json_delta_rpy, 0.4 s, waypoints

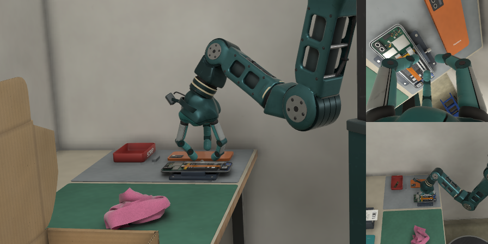R 468 116 45, 25 -18 -95, -13 -98 15, 40, tips 0 -28 153, 24 14 152, -25 14 152. Base. Camera -823 703 395, 91 -38 -19, -39 -92 -6

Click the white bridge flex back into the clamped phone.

{"arm": {"position": {"x": -0.5, "y": -0.8, "z": -7.2}, "rotation": {"roll": -0.4, "pitch": 0.3, "yaw": 0.0}, "thumb": {"thumb_x": 0.0, "thumb_y": 0.3, "thumb_z": 0.0}, "index": {"index_x": 0.1, "index_y": 0.1, "index_z": -0.1}, "middle": {"middle_x": -0.1, "middle_y": 0.1, "middle_z": -0.1}}, "base": {"forward": 0.2, "left": 0.0, "turn_left": 0.0}}
